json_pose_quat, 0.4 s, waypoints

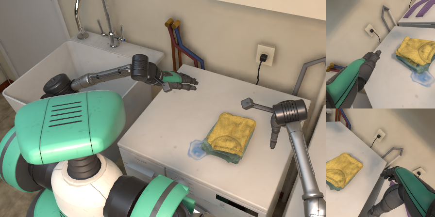R 476 -341 1071, 1 2 -100, 100 10 1, 96, tips 15 -9 124, 21 102 125, 4 103 125, -13 103 122, -28 101 104. L 488 15 1043, 0 0 -100, -94 35 0, 29, tips 56 -104 74, 26 -143 97, 4 -154 102, -17 -145 98, -40 -123 85. Base. Camera -197 -417 1831, 57 40 -71, 50 -86 -9
{"right": {"position": [0.476, -0.341, 1.071], "rotation": [0.003, -0.672, -0.740, -0.012], "gripper": 0.096, "thumb": [0.015, -0.009, 0.124], "index": [0.021, 0.102, 0.125], "middle": [0.004, 0.103, 0.125], "ring": [-0.013, 0.103, 0.122], "little": [-0.028, 0.101, 0.104]}, "left": {"position": [0.488, 0.015, 1.043], "rotation": [0.000, 0.569, -0.822, 0.001], "gripper": 0.029, "thumb": [0.056, -0.104, 0.074], "index": [0.026, -0.143, 0.097], "middle": [0.004, -0.154, 0.102], "ring": [-0.017, -0.145, 0.098], "little": [-0.040, -0.123, 0.085]}, "base": [0.000, 0.000, 0.000]}

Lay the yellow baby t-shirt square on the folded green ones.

{"right": {"position": [0.462, -0.345, 1.076], "rotation": [-0.004, -0.675, -0.737, -0.007], "thumb": [0.015, -0.012, 0.123], "index": [0.021, 0.106, 0.124], "middle": [0.004, 0.107, 0.125], "ring": [-0.013, 0.107, 0.122], "little": [-0.028, 0.104, 0.102]}, "left": {"rotation": [0.001, 0.567, -0.824, 0.004], "index": [0.027, -0.143, 0.097], "ring": [-0.017, -0.144, 0.098]}}
